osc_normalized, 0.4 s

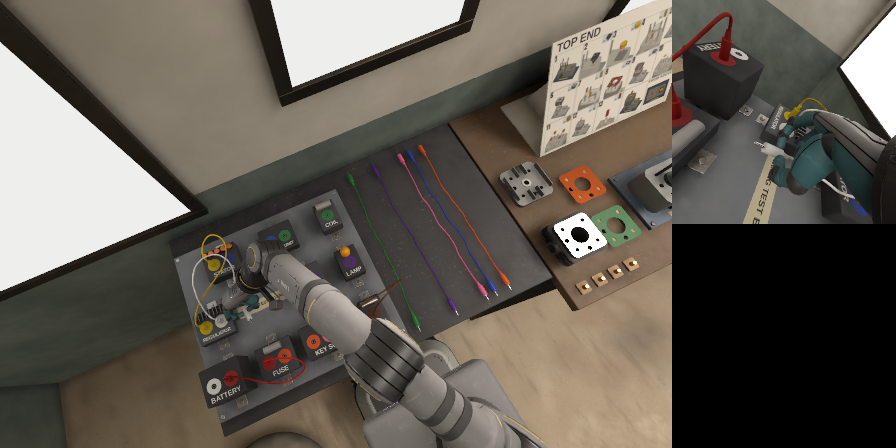R 502 318 59, -22 5 -98, 20 98 1, 2, tips 14 28 91, 21 46 92, 6 38 53. Base. Camera 282 130 901, 35 -11 -93, -45 -89 -6

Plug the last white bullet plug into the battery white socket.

[-0.123, 0.123, 0.513, -0.032, -0.452, -0.034, 1.00, 0.000, 0.000, 0.000, -0.001, -0.004, -0.007, 0.000, 0.000, 0.000, 0.000, 0.000, 0.000]
